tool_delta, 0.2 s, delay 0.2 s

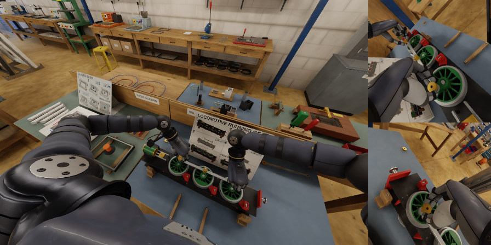R 233 598 176, 1 100 0, 6 0 -100, 17, tips 15 29 124, 24 61 126, 6 61 125, -10 43 56, -22 42 51. L -20 605 295, 0 100 0, -80 0 59, 17, tips 15 -28 125, 24 -59 125, 7 -60 125, -10 -44 56, -22 -42 51. Base. Camera 769, 0 74 67, 100 0 0

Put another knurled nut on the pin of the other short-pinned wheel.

R499500507500500500485t502517495i498490497m500493497r500500500l501500500 L500500500500500500485t502481494i499509497m499509496r500500500l500500500 B500500500
